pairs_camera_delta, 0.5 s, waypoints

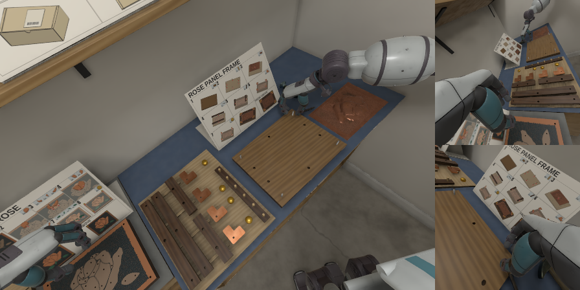R 335 -153 909, 18 60 78, -87 -27 41, 28, tips 21 34 153, 30 82 154, 6 83 154. L -351 272 495, 17 51 84, -35 83 -44, 36, tips 21 -30 153, 30 -87 154, 6 -86 154. Base. Camera 1607, -16 -52 -84

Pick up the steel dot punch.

R: position x=+67 y=-31 z=+10 rotation rx=+1.1 ry=+9.3 rz=+32.4 grip=+2 thumb thumb_x=+0 thumb_y=-2 thumb_z=+0 index index_x=+0 index_y=+1 index_z=+1 middle middle_x=+0 middle_y=+1 middle_z=+1 | L: position x=+0 y=+0 z=+0 rotation rx=-0.1 ry=+0.0 rz=+0.0 thumb thumb_x=+0 thumb_y=+0 thumb_z=-1 middle middle_x=+0 middle_y=+0 middle_z=+0 | base forward=+0 left=+0 turn_left=+0.0
